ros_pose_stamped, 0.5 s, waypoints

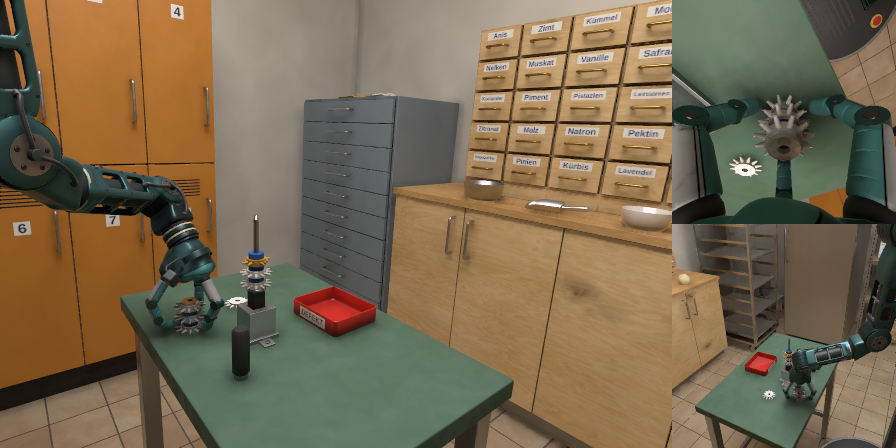R 336 46 19, 0 0 -100, -32 95 0, 64, tips 0 -40 147, 35 20 147, -35 20 147. Base. Camera 25 -658 391, 68 69 -23, 72 -69 4
pose: {position: {x: 0.3356, y: 0.0455, z: 0.0194}, orientation: {x: -0.162, y: 0.987, z: 0.000, w: 0.002}}
gripper: {position: 0.0644}
thumb: {thumb_x: 0.0000, thumb_y: -0.0403, thumb_z: 0.1469}
index: {index_x: 0.0352, index_y: 0.0203, index_z: 0.1467}
middle: {middle_x: -0.0351, middle_y: 0.0203, middle_z: 0.1467}
base: {forward: 0.0000, left: 0.0000, turn_left: 0.000}

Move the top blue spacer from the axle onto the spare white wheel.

pose: {position: {x: 0.3369, y: 0.0353, z: 0.0964}, orientation: {x: -0.162, y: 0.987, z: 0.000, w: 0.001}}
gripper: {position: 0.0520}
thumb: {thumb_x: 0.0000, thumb_y: -0.0343, thumb_z: 0.1389}
index: {index_x: 0.0291, index_y: 0.0169, index_z: 0.1379}
middle: {middle_x: -0.0291, middle_y: 0.0169, middle_z: 0.1380}
